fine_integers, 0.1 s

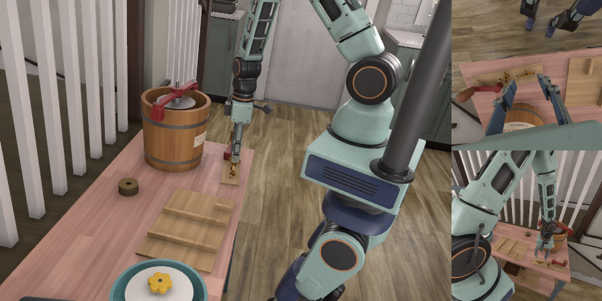R 388 -53 98, -1 0 -100, -53 85 0, 56. Base. Camera -119 916 685, 43 -77 -47, -84 -54 11
38789,-5288,9825,8663,-30123,-3,5623,0,0,0

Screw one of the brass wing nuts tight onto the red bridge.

38789,-5287,7725,8654,-30162,-9,5624,-15,-1,0
